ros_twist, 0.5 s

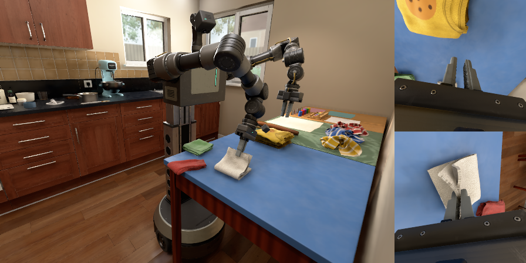R 481 -119 915, 3 -45 -89, 8 -89 46, 5. L 501 227 1042, -1 -17 -99, 100 -5 0, 15. Base. Camera 905 -738 1266, -71 62 -33, 66 75 2

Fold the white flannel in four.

right_twist: {linear: {x: -0.003, y: 0.022, z: -0.063}, angular: {x: -0.26, y: -0.03, z: 0.00}}
right_gripper: {position: 0.001}
left_twist: {linear: {x: 0.000, y: 0.000, z: 0.000}, angular: {x: 0.00, y: 0.00, z: 0.00}}
left_gripper: {position: 0.015}
cmd_vel: {linear: {x: 0.000, y: 0.000}, angular: {z: 0.000}}
